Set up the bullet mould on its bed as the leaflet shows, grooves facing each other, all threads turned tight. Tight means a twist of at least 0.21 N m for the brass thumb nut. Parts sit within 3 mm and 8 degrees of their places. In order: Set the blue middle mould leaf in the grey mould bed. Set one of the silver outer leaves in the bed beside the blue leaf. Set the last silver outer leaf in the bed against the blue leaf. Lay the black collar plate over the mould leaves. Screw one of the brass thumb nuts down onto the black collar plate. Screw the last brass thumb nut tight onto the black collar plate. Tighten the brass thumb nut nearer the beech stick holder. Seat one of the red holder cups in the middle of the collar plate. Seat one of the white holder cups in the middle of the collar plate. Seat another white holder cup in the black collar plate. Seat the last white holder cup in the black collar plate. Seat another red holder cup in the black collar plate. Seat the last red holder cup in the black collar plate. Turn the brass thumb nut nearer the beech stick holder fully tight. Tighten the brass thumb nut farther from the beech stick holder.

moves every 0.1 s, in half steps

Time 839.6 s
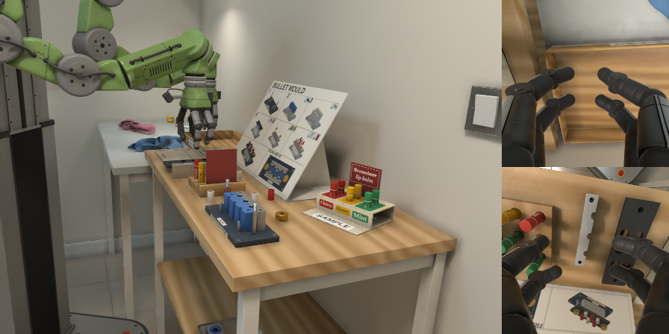C516 R465563536500600500451500587065t518453647i518534636m482535636r482465636e399518498 L464572656500600500470500595025t518521646i518480646m482480646r482521647e409523602

R499510496500530500500t500509492i500490495m500489495r500511495
R497514497500516500500t500510488i500492498m500492498r500508498
R497508497500506500500t500512488m500496499r500504499
Rt500510492m500497500r500503500
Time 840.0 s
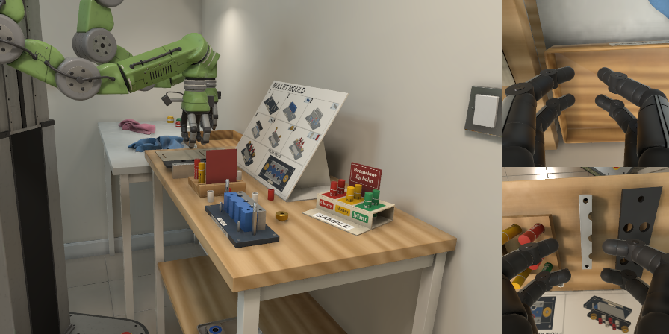C516 R465565535500600500465500594041t518467635i518524631m482524631r482476631e399520498 L464572656500600500470500595025t518521646i518480646m482480646r482521647e409523602

Rt500508496
Rt500497502i500499500m500499500r500501500
R498500499t500502498i500493497m500493497r500507497
R498514499t500501499i500499500m500499500r500501500
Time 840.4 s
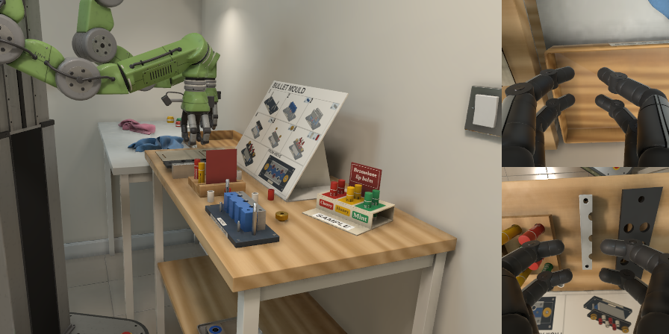C516 R465565535500600500465500594035t518471632i518522630m482522630r482478630e399520498 L464572656500600500470500595025t518521646i518480646m482480646r482521647e409523602

R498530499t500507497i500495498m500495498r500505498
R496544499t500504500i500503501m500503501r500497501
R494550498i500503501
R494544498
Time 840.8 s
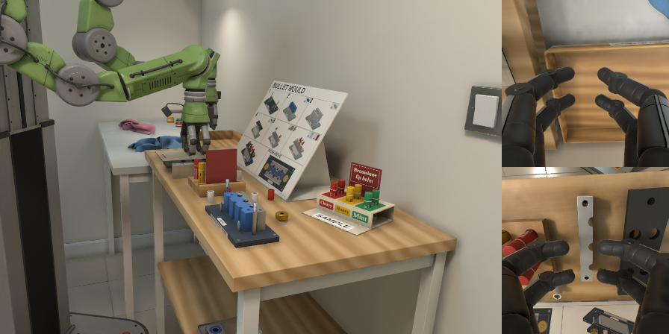C516 R465574535500600499465500594028t518477630i518521630m482521630r482479630e399524498 L464572656500600500470500595025t518521646i518480646m482480646r482521647e409523602

R496536499t500503501i500498501m500498501r500502501
R498528499t500506500i500495500m500496500r500504500
R497520497i500495500m500495500r500505500
R497510497t500504500i500495500m500495500r500505500
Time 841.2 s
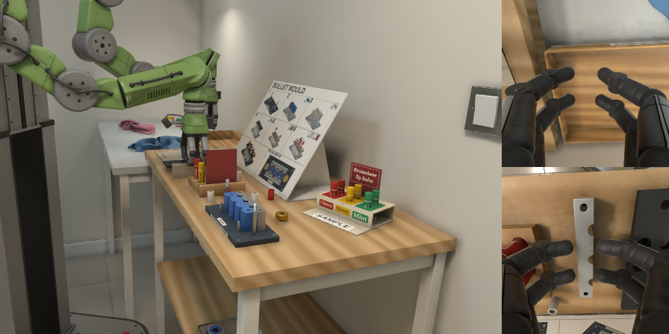C516 R464581535500600500465500594020t518482631i518518630m482519630r482481630e398527497 L464572656500600500470500595025t518521646i518480646m482480646r482521647e409523602

Rt500503500i500495500m500495500r500505500
Ri500495500m500495500r500505500
Rt500503500i500499500m500495500r500505500
Rt500499499i500499499m500499499r500501499
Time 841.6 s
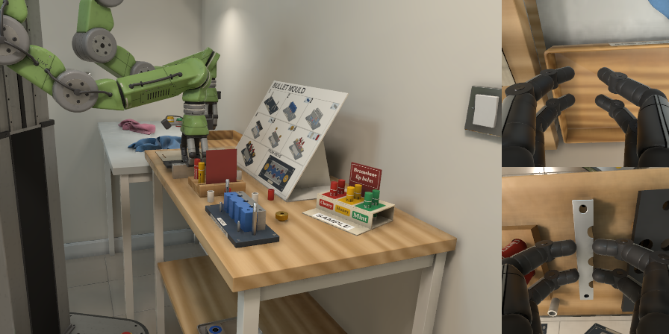C516 R464581535500600500465500594015t518484631i518515631m482515631r482485631e398527497 L464572656500600500470500595025t518521646i518480646m482480646r482521646e409523602

Rt500505496i500490494m500490494r500510494
Rt500511493i500481488m500481488r500519488
Rt500515490i500476484m500476483r500524483
Rt500514491i500477485m500477484r500524484
R498496499
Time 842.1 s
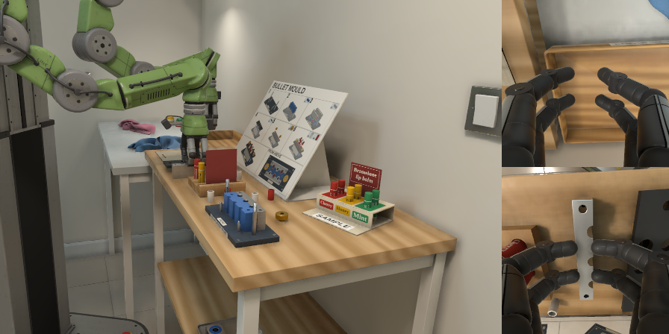C516 R464581535500600500465500594012t518485629i518514630m482514630r482485630e398527497 L464572656500600500470500595025t518521646i518480646m482480646r482521647e409523602

R499490498
R499476496502502499500
R501458490502504501500
R505432474500512500500
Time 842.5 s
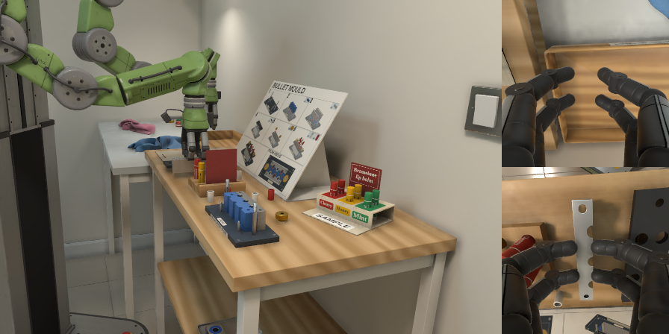C516 R465575534500600500467500594012t518485630i518514630m482514630r482485630e398526497 L464572656500600500470500595025t518521646i518480646m482480646r482521647e409523602

R512410454500524500500
R521404431500534500500
R527408416500542500500e513444481 Le502502501
R531422401499550502500
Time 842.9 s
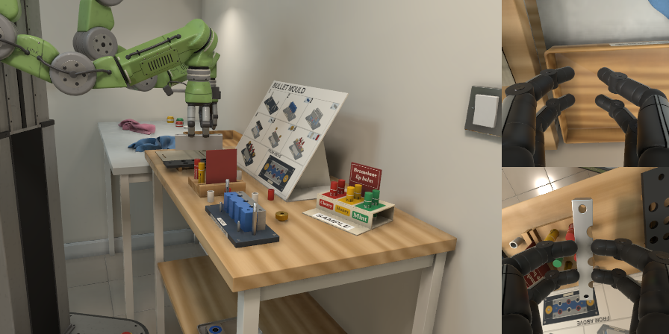C516 R470555519500600501494499600012t518485630i518514630m482514630r482485630e400517494 L464572656500600500470500595025t518521646i518480646m482480646r482521647e409524602

R532438388498556501500
R535464379498562501500
R537484375498564499500
R538506374498564499500
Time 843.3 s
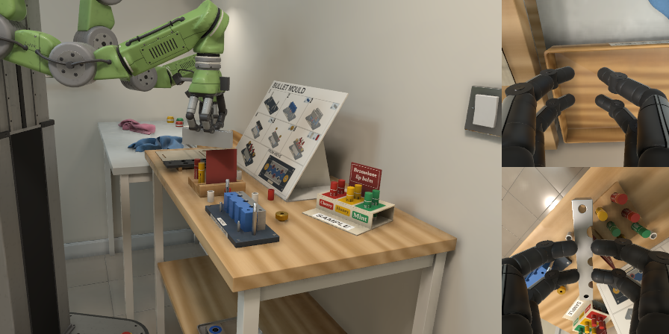C516 R478549493500600501538500592012t518485630i518514630m482514630r482485630e404512487 L464572656500600500470500595025t518521646i518480646m482480646r482521647e409524602

R537520375498562499500
R535534379500560500500
R534542381498560499500
R533548385498560499500
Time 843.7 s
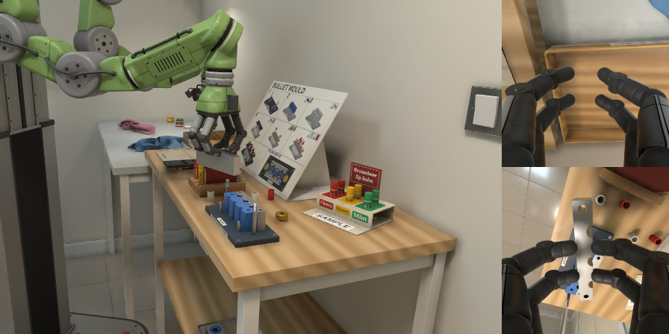C516 R485556470499600501571500570012t518485630i518514630m482514630r482485630e412517479 L464572656500600500470500595025t518521646i518480646m482480646r482521647e409524602

R531548392499556498500
R526548410499546498500
R521546429499534498500
R511536457499522498500
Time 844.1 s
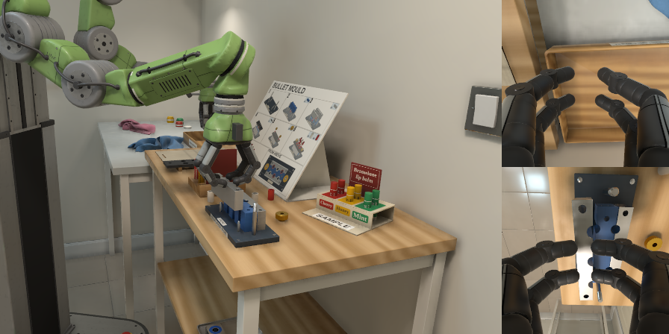C516 R491568449499600501592500540012t518485630i518514630m482514630r482485630e419521471 L464572655500600500470500595025t518521646i518480646m482480646r482521647e409524602

R503526480499510498500
R500514494
hold
hold
